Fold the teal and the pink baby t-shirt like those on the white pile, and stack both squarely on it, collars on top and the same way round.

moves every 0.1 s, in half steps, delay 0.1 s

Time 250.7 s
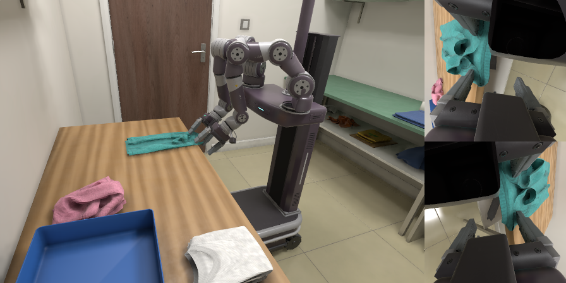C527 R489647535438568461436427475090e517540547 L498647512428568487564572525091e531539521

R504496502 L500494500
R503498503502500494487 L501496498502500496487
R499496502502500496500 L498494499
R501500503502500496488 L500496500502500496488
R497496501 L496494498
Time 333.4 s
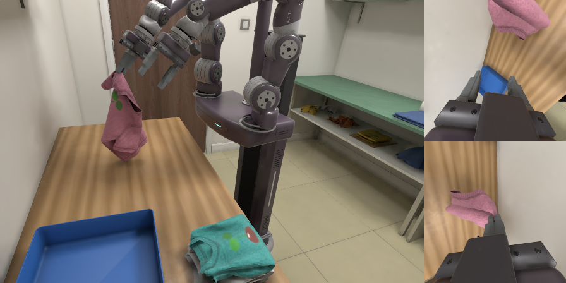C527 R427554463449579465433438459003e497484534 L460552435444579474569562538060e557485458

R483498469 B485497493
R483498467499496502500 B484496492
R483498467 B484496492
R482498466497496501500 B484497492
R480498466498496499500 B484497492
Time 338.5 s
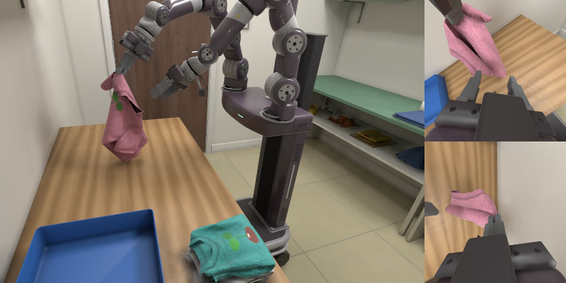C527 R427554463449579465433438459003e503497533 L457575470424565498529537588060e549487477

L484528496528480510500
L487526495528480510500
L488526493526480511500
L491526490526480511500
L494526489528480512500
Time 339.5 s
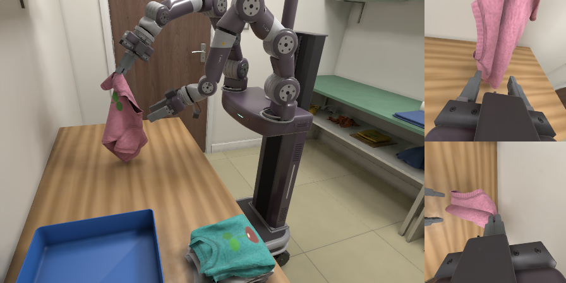C527 R427554463449579465433438459003e503497533 L451591464413549495489489599060e529498472

L504520484523482512500
L504512491514490508500
hold
hold
hold
hold
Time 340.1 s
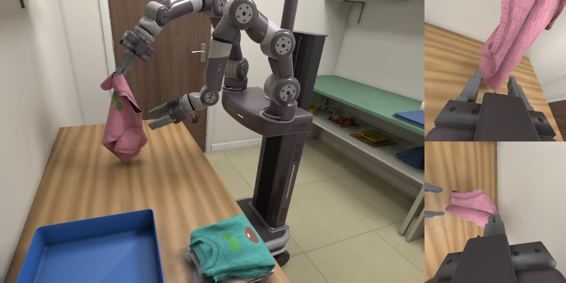C527 R427554463449579465433438459003e503497533 L451594461411544492480475595060e524503470

hold
L501498503
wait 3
L485502494500500500493
L469506487500500500486
L466508488
L472508490
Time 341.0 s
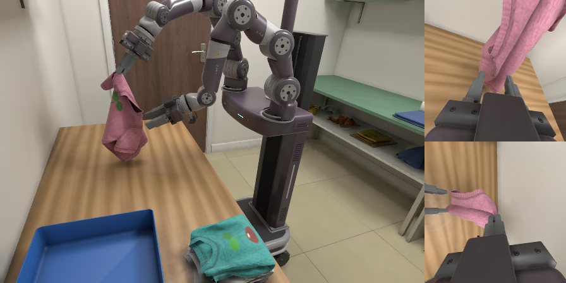C527 R427554463449578465433438459003e503497533 L448595460411544493480475595046e522505469

L477506493
L483504495
L484504498
L485506500500500500497
L488506502
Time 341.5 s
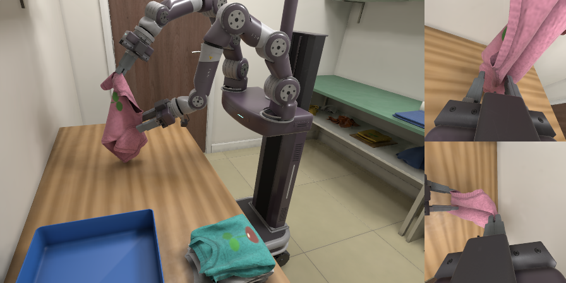C527 R427554463449578465433438459003e503497533 L441597458411544493480475595046e518508468

L494504504
L498502504
hold
hold
hold
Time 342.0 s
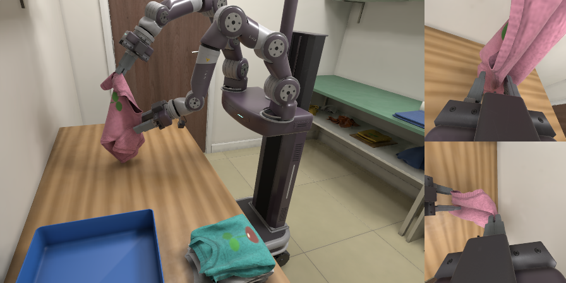C527 R427554463449579465433438459003e503497533 L439599458411544493480475595043e517510468

hold
hold
hold
hold
hold
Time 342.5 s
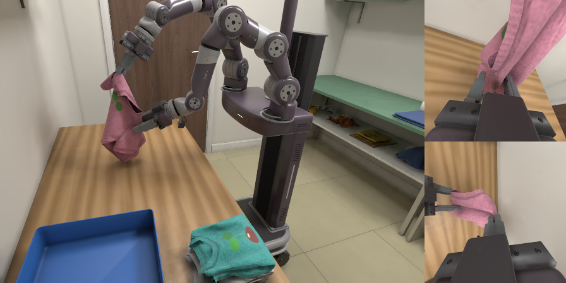C527 R427554463449579465433438459003e503497533 L439599458411544493480475595043e517510468

hold
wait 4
L501498503500500500490
hold
hold
hold
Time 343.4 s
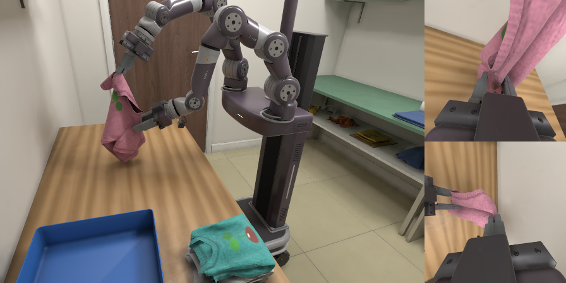C527 R427554463449579465433438459003e503497533 L439599458411544493480475595033e517510468

L502498501500500500490
hold
L502498501500500500490
hold
L502498501499500502497
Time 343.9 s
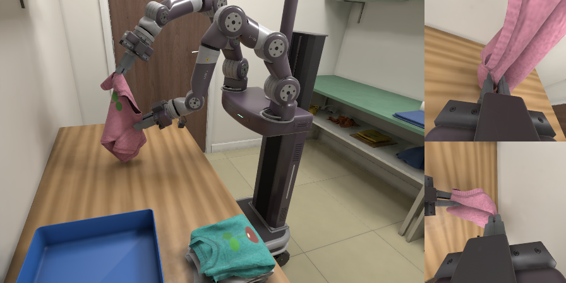C527 R427554463449579465433438459003e503497533 L439599458411544493480475595013e517510468

hold
hold
L501496503500500500495
L501496503500500500495
L502498501
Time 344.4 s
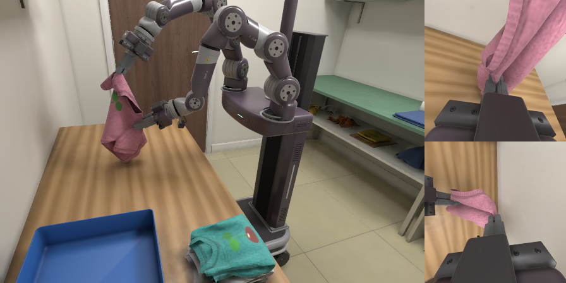C527 R427554463449579465433438459003e503497533 L439599458410544493480475595006e517510468

hold
hold
hold
R509498515 L500488504489506495500
R515498526500502500500 L501478509479512489500
R517496531501504498500 L502474510475514487500
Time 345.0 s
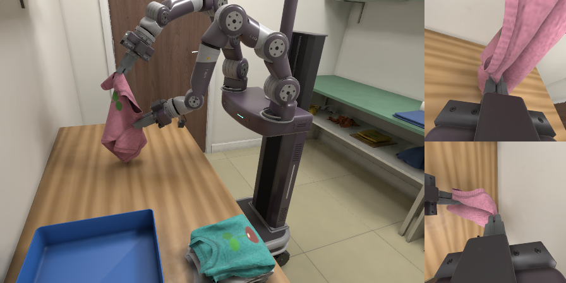C527 R428554464449578465433438459003e504496534 L438597458411546493482481596006e517509468

R517496531501504498500 L502472510474514489500
R518498529501504498500 L503474508476514490500
R518500529 L504472506476514490500
R517498531501502498500 L508472508477516488500
R517498531501504498500 L510472508477516488500
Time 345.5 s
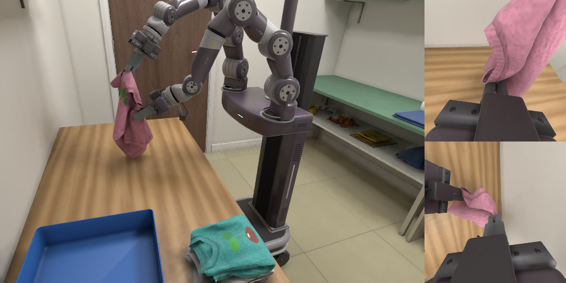C527 R432554472449579467431439461003e509492539 L439591460416554493495505600006e524502471

R518498529 L510472506476516490500
R516498528503502499500 L511472505476516490500
R516498530503504499500 L513470505477516488500
R516498530 L515472506477516488500
R518498529501504498500 L517470507477516488500
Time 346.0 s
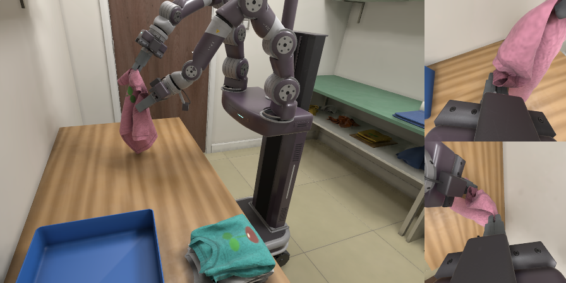C527 R436554480449580469429440462003e513489545 L442583462421561494513526596006e531496473

R518498529 L517470505477516488500
R518496529500502500500 L518472503477516488500
R518498529501504498500 L520470504478518491500
R518498529 L522468505478518491500
R516498530501502498500 L524470506479518489500
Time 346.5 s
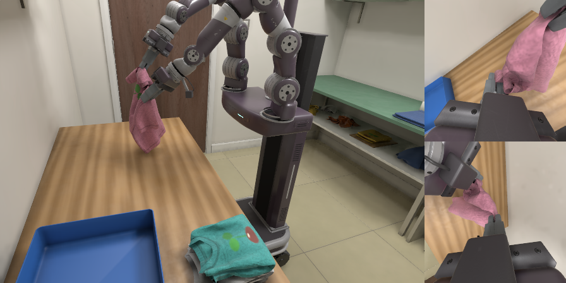C527 R441554488449581471427441465003e518487550 L447576463427568492531543584006e540491475

R516498530501504498500 L524470504479516487500
R518498529 L525470502479516489500
R518498529502504501500 L527470503479518489500
R518498529503504499500 L530470502479518487500
R518498529 L530470502479516487500
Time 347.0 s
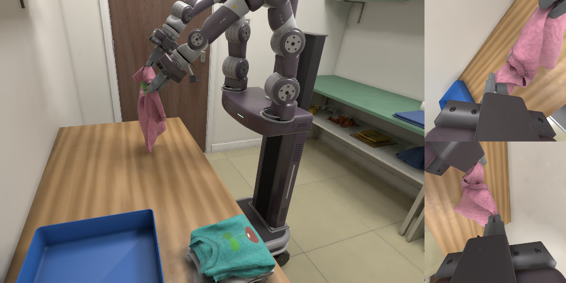C527 R445554496449581473426442466003e523485556 L454567464434574489550554567006e549487477

R516498528501502498500 L532470502479518487500
R516498530501504498500 L534468501481518488500
R517498531501504498500 L535470499481518488500
R518498529500504500500 L535470499481518488500
R518498529501504498500 L537470500481518488500
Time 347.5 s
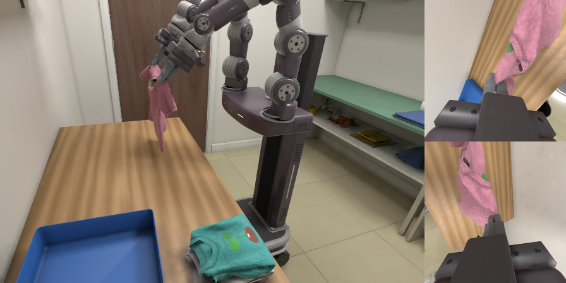C527 R449554504449582475424443468003e528484561 L463560464441579486567558547006e558484478

R516498528 L539470499482518486500
R515498526501502498500 L537472500484516487500
R510500517 L522484500490510492500
R504498506 L507494499
hold
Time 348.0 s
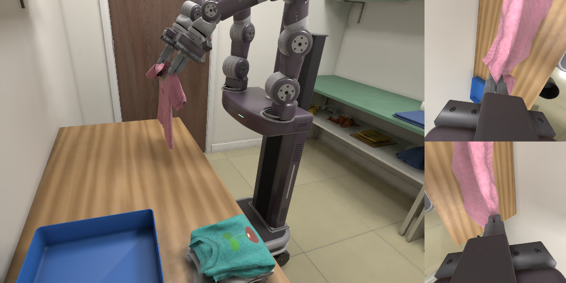C527 R453554510449583476423444470003e532483565 L471554464447583483578556530006e566483479

hold
hold
hold
hold
hold
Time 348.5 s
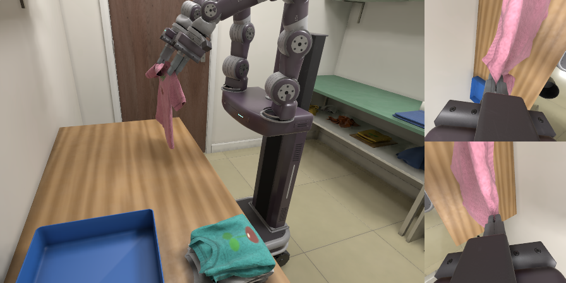C527 R453554510450583476423444470003e532483565 L470554464447583483578556530006e566483479

hold
hold
hold
hold
hold
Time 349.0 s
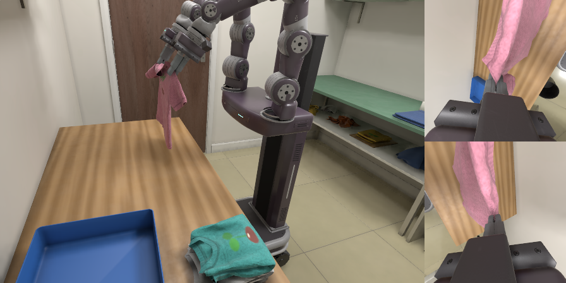C527 R453554510450583476423444470003e532483565 L470554464447583483578556530006e566483479

hold
hold
hold
hold
hold
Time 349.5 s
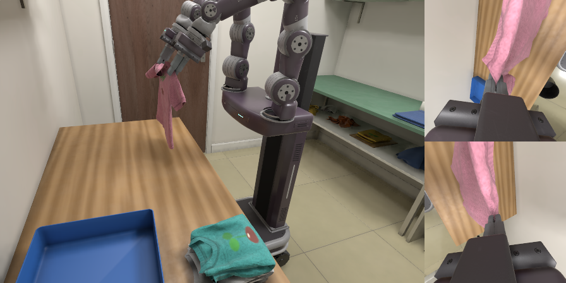C527 R453554510450583476423444470003e532483565 L470554464447583483577556530006e566483479

hold
hold
hold
hold
hold
hold
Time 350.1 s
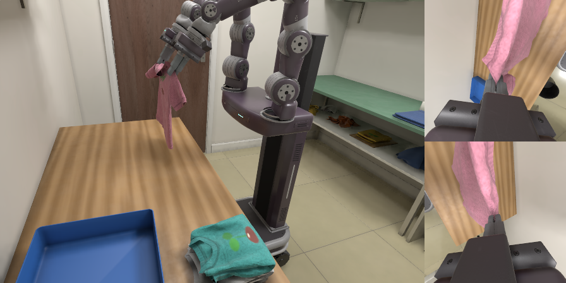C527 R453554510450583476423444470003e532483565 L470554464447583483577556530006e566483479

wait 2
R530500510502502496500 L528500512500500496500
R556504521505502493500 L556502521501500492500
R563504526506500492500 L566504523502500490500
R559508525505500489500 L559508520503500488500
R550512521505500487500 L550514516503498488500
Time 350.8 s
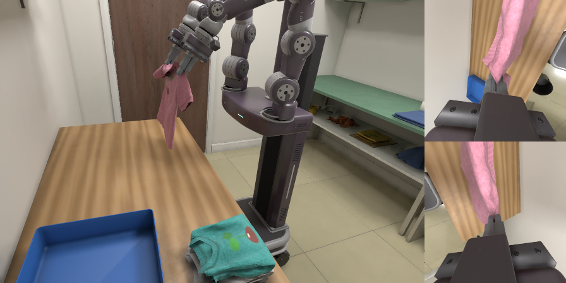C527 R460554513452585478421447469003e538483570 L478554467450585484579553530006e573483479

R541516515505500487500 L541516515505498489500
R534516512505500489500 L534516512505500489500
R528518512505502489500 L527518509503500488500
R518518508505502489500 L519520506503500488500
R511520505506500490500 L511520505503500488500
